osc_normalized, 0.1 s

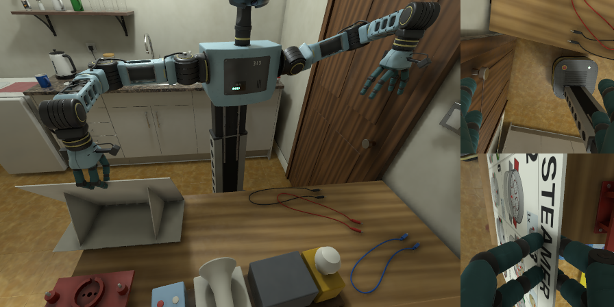R 372 -567 255, 0 -1 -100, 98 -22 0, 0, tips 19 -1 129, 19 14 131, -19 13 131, -19 0 127. L 413 390 439, 0 0 -100, 0 -100 0, 112, tips 19 66 131, 19 -66 131, -19 -66 131, -19 66 131. Base. Camera 904 -349 697, -75 27 -61, 33 94 2

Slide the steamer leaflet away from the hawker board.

[0.000, 0.000, 0.000, 0.000, 0.000, 0.000, 0.91, 0.000, -0.160, 0.033, 0.000, 0.168, 0.040, 0.000, 0.167, 0.041, 0.000, -0.150, 0.057, 0.000, 0.000, 0.000, 0.000, 0.000, 0.000, -1.00, 0.000, 0.000, 0.000, 0.000, 0.000, 0.000, 0.000, 0.000, 0.000, 0.000, 0.000, 0.000, 0.000, 0.000, 0.000]
